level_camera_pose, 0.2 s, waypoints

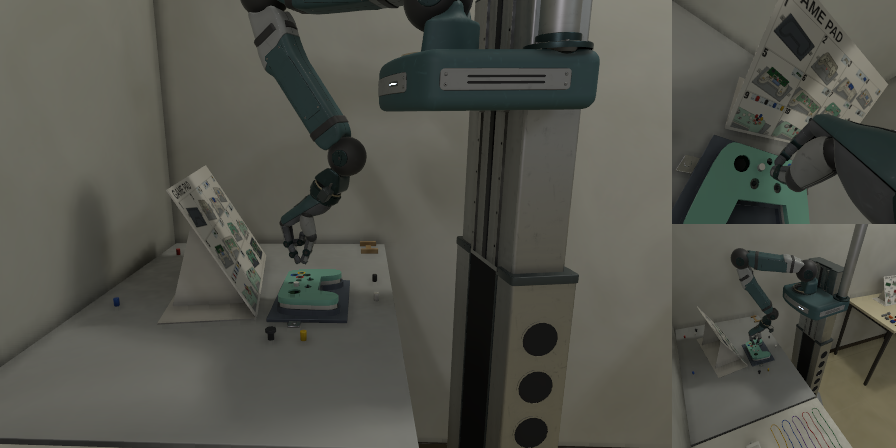R -78 296 949, 5 100 -5, -90 6 44, 0, tips 15 39 123, 17 53 124, 6 43 70. Base. Camera 1178, 0 23 97, 100 1 0
R481574487505600495410506544000t500500500i500500500m500500500 B500500500

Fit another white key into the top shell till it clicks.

R484573487519598504405518525012t499489502i498512501m500500502
